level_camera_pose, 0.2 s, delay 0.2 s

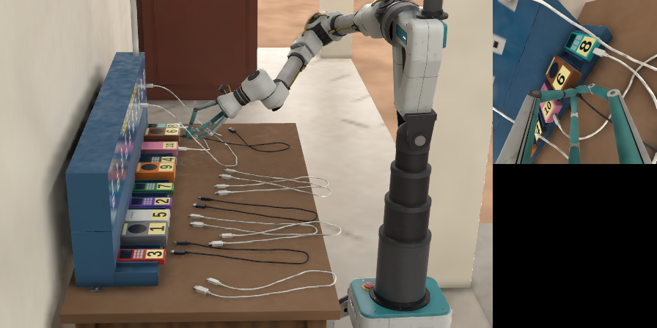R -187 988 2485, -80 59 -2, 59 80 2, 0, tips 0 -2 196, 8 3 199, -8 3 198. Base. Camera 1052, 0 40 91, 100 0 0
R453747871420559498559580502000t500500500i500500500m500500500 B500500500

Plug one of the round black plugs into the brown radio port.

R451747871420559498559580502028t500508497i465489483m534490483
